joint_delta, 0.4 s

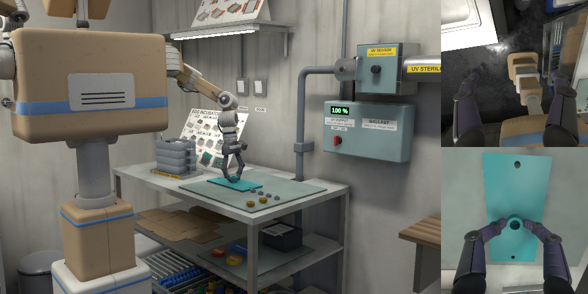R joints 80 41 129 107 55 -13 30, 40 -577 38, -14 -1 -99, -8 100 0, 25, tips 0 -21 146, 0 21 147. L joints 141 1 -128 82 -61 54 -103, 431 124 398, 1 0 -100, -1 -100 0, 126, tips 0 75 146, 0 -74 147. Torso joints 638. Base. Camera -1263 429 458, 80 -58 -18, -59 -81 -1

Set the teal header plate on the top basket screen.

R511497487512506502493480t500526487i500462479 L500501500500500500500500 B500500500
